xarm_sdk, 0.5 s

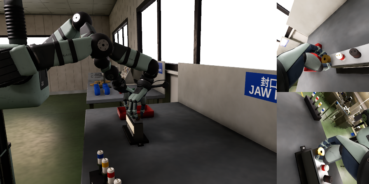R 499 -83 979, 0 1 -100, -84 -54 0, 25, tips 11 21 104, 20 57 106, 5 59 106, -8 36 47. L 495 84 975, 0 2 -100, -85 -53 -1, 26, tips 14 -19 105, 20 -58 105, 6 -57 105, -8 -36 47. Base. Camera 320 -897 1231, 21 96 -18, 97 -22 -3
right.set_servo_cartesian([499.2, -82.7, 978.6, -179.8, 0.3, -57.2])
right.set_gripper_position(263)
right.move_thumb(11.4, 20.7, 104.4)
right.move_index(20.4, 57.0, 105.6)
right.move_middle(5.4, 59.4, 106.2)
right.move_ring(-8.4, 36.2, 46.8)
left.set_servo_cartesian([494.9, 84.1, 975.1, -179.4, 1.0, -57.8])
left.set_gripper_position(272)
left.move_thumb(14.1, -19.3, 104.7)
left.move_index(20.3, -57.9, 105.4)
left.move_middle(5.8, -57.4, 105.2)
left.move_ring(-8.3, -35.8, 47.3)
base.move(0.0, 0.0, 0.0)

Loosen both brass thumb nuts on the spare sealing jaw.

right.set_servo_cartesian([498.3, -81.0, 978.4, -179.6, 0.7, -98.8])
right.set_gripper_position(437)
right.move_thumb(12.3, 13.2, 104.4)
right.move_index(19.8, 68.2, 104.8)
right.move_middle(5.5, 67.2, 105.4)
right.move_ring(-8.4, 35.2, 50.8)
left.set_servo_cartesian([494.7, 85.5, 973.3, -180.7, 1.4, -99.0])
left.set_gripper_position(418)
left.move_thumb(13.0, -12.6, 104.8)
left.move_index(20.2, -65.3, 105.4)
left.move_middle(5.8, -64.7, 105.2)
left.move_ring(-8.2, -33.8, 52.3)
base.move(0.0, -0.1, 0.0)
